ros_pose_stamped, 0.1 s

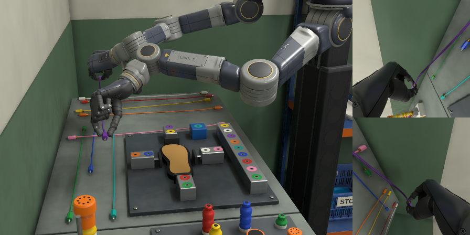R 626 -284 171, -12 -71 -69, 96 -27 10, 2, tips 12 35 124, 16 59 125, 7 45 63, -10 43 56, -22 42 51. L 721 176 170, 25 67 -70, -96 25 -10, 2, tips 16 -35 124, 16 -58 125, 7 -45 63, -10 -43 56, -22 -42 51. Base. Camera 921 1118 593, -36 -85 -38, -92 39 0
right_pose: {position: {x: 0.6261, y: -0.2840, z: 0.1707}, orientation: {x: 0.746, y: 0.540, z: -0.280, w: 0.272}}
right_gripper: {position: 0.0017}
right_thumb: {thumb_x: 0.0125, thumb_y: 0.0354, thumb_z: 0.1240}
right_index: {index_x: 0.0164, index_y: 0.0591, index_z: 0.1253}
right_middle: {middle_x: 0.0065, middle_y: 0.0450, middle_z: 0.0627}
right_ring: {ring_x: -0.0102, ring_y: 0.0428, ring_z: 0.0560}
right_little: {little_x: -0.0218, little_y: 0.0416, little_z: 0.0513}
left_pose: {position: {x: 0.7210, y: 0.1759, z: 0.1704}, orientation: {x: -0.578, y: 0.717, z: 0.200, w: 0.335}}
left_gripper: {position: 0.0020}
left_thumb: {thumb_x: 0.0160, thumb_y: -0.0346, thumb_z: 0.1244}
left_index: {index_x: 0.0165, index_y: -0.0583, index_z: 0.1251}
left_middle: {middle_x: 0.0068, middle_y: -0.0450, middle_z: 0.0628}
left_ring: {ring_x: -0.0099, ring_y: -0.0425, ring_z: 0.0560}
left_little: {little_x: -0.0218, little_y: -0.0418, little_z: 0.0508}
base: {forward: 0.0000, left: 0.0000, turn_left: 0.000}

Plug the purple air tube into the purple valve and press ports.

right_pose: {position: {x: 0.6205, y: -0.2732, z: 0.1989}, orientation: {x: 0.737, y: 0.584, z: -0.233, w: 0.248}}
right_gripper: {position: 0.0000}
right_thumb: {thumb_x: 0.0146, thumb_y: 0.0445, thumb_z: 0.1212}
right_index: {index_x: 0.0177, index_y: 0.0504, index_z: 0.1225}
right_middle: {middle_x: 0.0065, middle_y: 0.0450, middle_z: 0.0624}
right_ring: {ring_x: -0.0103, ring_y: 0.0432, ring_z: 0.0555}
right_little: {little_x: -0.0214, little_y: 0.0416, little_z: 0.0514}
left_pose: {position: {x: 0.6978, y: 0.1650, z: 0.1995}, orientation: {x: -0.572, y: 0.746, z: 0.165, w: 0.299}}
left_gripper: {position: 0.0000}
left_thumb: {thumb_x: 0.0160, thumb_y: -0.0456, thumb_z: 0.1204}
left_index: {index_x: 0.0175, index_y: -0.0473, index_z: 0.1211}
left_middle: {middle_x: 0.0068, middle_y: -0.0450, middle_z: 0.0626}
left_ring: {ring_x: -0.0100, ring_y: -0.0427, ring_z: 0.0559}
left_little: {little_x: -0.0215, little_y: -0.0418, little_z: 0.0507}
base: {forward: -0.0002, left: 0.0003, turn_left: 0.000}
